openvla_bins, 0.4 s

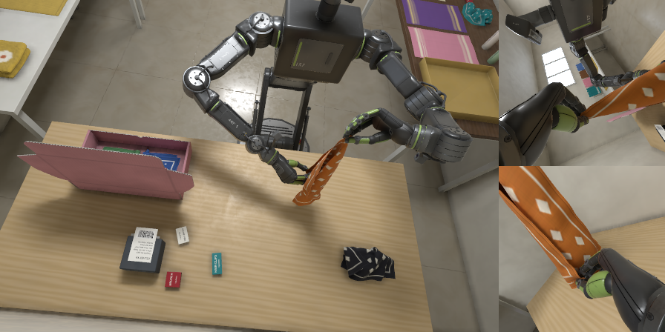R 217 22 1006, 89 5 46, 17 90 -41, 0, tips 15 45 122, 21 55 125, 4 54 124, -13 52 121, -28 53 109. L 259 -77 712, -94 30 15, 22 89 -39, 0, tips 12 -38 125, 20 -50 125, 4 -48 126, -13 -47 122, -28 -49 109. Base. Camera 1082, 10 -42 -90

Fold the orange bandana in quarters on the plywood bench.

127 128 127 128 130 131 0 128 128 128 128 128 128 128 128 128 128 128 128 128 128 128 128 129 129 129 126 123 0 128 128 128 128 128 128 128 128 128 128 128 128 128 128 128 128 128 128
